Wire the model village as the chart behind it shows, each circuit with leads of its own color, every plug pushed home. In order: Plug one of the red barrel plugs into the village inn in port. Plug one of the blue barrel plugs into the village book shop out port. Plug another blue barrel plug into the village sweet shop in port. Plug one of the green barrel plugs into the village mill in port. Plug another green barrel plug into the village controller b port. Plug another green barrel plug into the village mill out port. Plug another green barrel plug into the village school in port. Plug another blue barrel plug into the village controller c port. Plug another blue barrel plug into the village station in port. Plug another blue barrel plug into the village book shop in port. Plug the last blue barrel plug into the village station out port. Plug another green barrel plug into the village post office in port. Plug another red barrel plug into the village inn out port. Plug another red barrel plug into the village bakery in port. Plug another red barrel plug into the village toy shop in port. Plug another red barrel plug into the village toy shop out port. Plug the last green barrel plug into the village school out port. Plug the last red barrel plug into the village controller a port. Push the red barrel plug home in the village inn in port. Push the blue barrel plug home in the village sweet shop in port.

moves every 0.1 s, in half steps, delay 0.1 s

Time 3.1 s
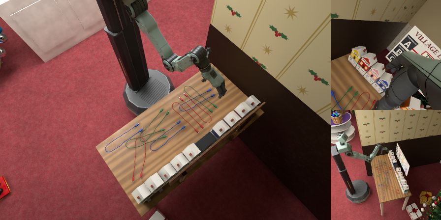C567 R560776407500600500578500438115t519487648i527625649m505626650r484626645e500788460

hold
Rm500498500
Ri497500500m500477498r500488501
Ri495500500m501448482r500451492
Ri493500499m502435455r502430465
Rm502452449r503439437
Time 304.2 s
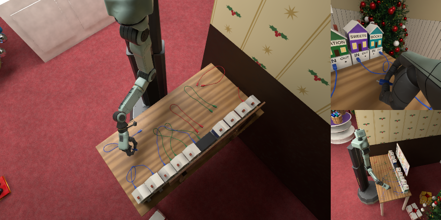C567 R434852326543586473464489407000t522542628i524569631m508554576r487551568e458795445

R504498439495534503500
R505500443496530501500
R505502450497526503500
R503502452497524503500
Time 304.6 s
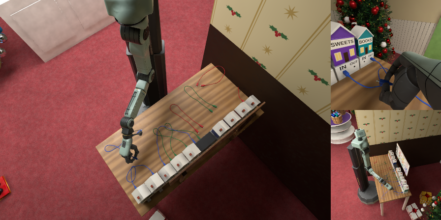C567 R434851313534586461443486419000t522542628i524569631m508554576r487551568e456795443

R503502452497524503500
R505502452497524503500
R505506454499524502500
R505510454498524500500
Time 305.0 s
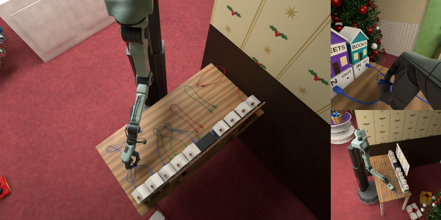C567 R435852301524585454428483432000t522542628i524569631m508554576r487551568e454795434

R505510452498524500500
R506512449499524502500
R510518446499522502500
R516526445499520502500
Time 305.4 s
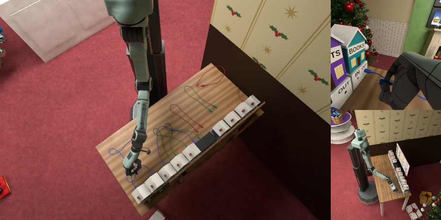C567 R436855291516585449419482444000t522542628i524569631m508554576r487551568e454794425

R518528455499514502500
R519524467500506500500
R514518482
R508510490
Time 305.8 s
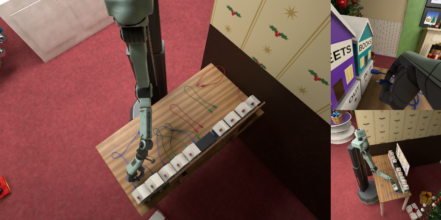C567 R439861281511585448415481451000t522542628i524569631m508554576r487551568e456791411

hold
hold
R500500500
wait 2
R505500495
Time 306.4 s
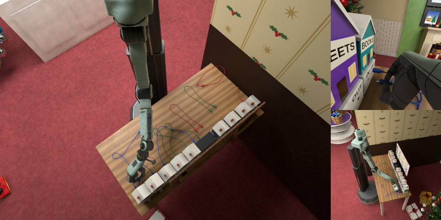C567 R440862281511585448415481451000t522542628i524569631m508554576r487551568e456790408

R507500488500498502500
R510500483502498501500
R511502485
R511502487
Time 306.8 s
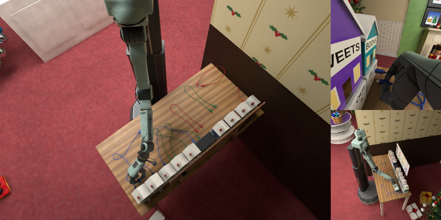C567 R441862278511585448415481451000t522542628i524569631m508554576r487551568e456789406

R510500489
R508498490
R506500492
R506500492
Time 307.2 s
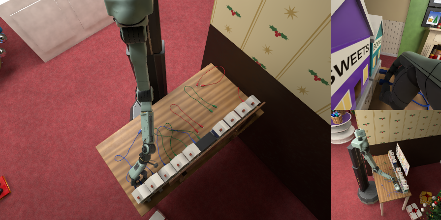C567 R444862276511585449415481451000t522542628i524569631m508554576r487551568e457787402

R506500490
hold
hold
Rt504516492r500501500
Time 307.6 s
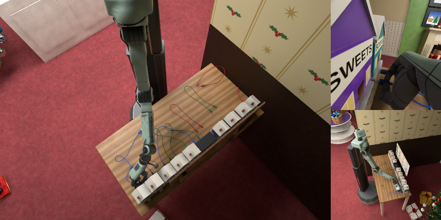C567 R444862275511585449415481451000t521542628i524569631m508554576r487551568e457787401

hold
hold
R506500492
R508500490
R511498487
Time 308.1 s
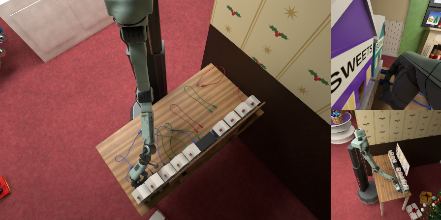C567 R444862275511585449415481451000t522542628i524569631m508554576r487552568e457787400

R513498485
R513496485
R513496485
R513498485
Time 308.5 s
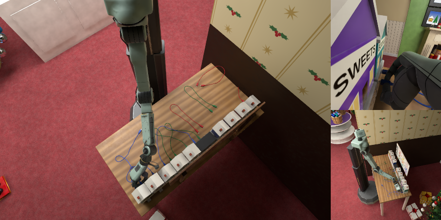C567 R445862274511585449415481451000t520542628i524569631m508554576r487552568e458786399

hold
hold
Rt506516492
hold
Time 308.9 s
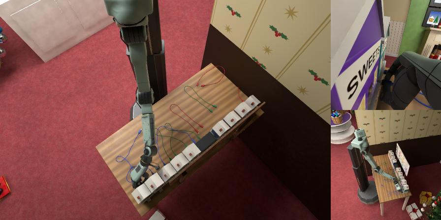C567 R446862273511585449415481451000t520542628i524569631m508554576r487552568e458786398

hold
R506498492
R508498490
hold
R509498488
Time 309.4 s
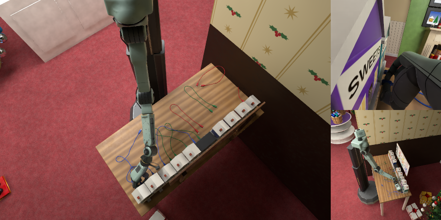C567 R446862273511585449415481451000t520542628i525569631m508554576r487552568e458785397

hold
hold
R504498493t505510496i502490495
R501498498t501502499i500498499
R500498500t500499500i500501500
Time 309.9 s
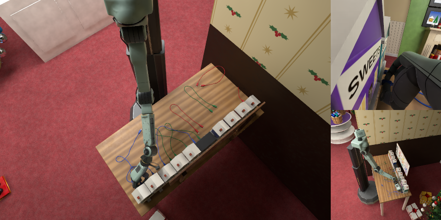C567 R446862273511585449415481451000t521542628i525569631m508554576r487552568e458786398

R502496500500500502500
R500490502t500499500i500501500
R499484506t500499500i500501500
R496474517500498500500t500497500i500502500
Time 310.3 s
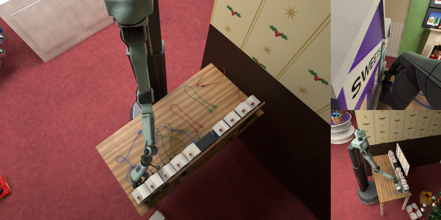C567 R446861273510585449415481451003t520541628i524570631m508554576r487552568e458786399

R493464524500496500500t501498500i500504499m500499505r500498504
R490468537501486498500m500498508r500499506
R490476544501476498500t501500501i499502500m500498509r500499506
R489486542501472498500t501500501m500500507r500499507
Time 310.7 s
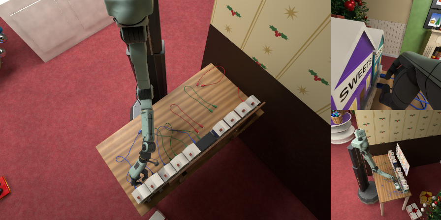C567 R445854278514586450418482446006t521539628i524574630m508553581r487550571e457790409

R492496535501474498500m500501505
R493502530502474500500m500500503r500499505
R492502529502474500500m500500502
R492500529501476498500
